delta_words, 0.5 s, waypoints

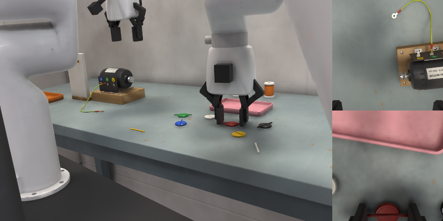R 128 223 706, 0 100 -1, 88 0 -47, 45. L -116 51 962, 0 100 0, -70 0 71, 89. Camera 1049, -2 28 96, 100 8 0

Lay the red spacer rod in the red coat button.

R right 0 tipaway 0 open 5 L right 0
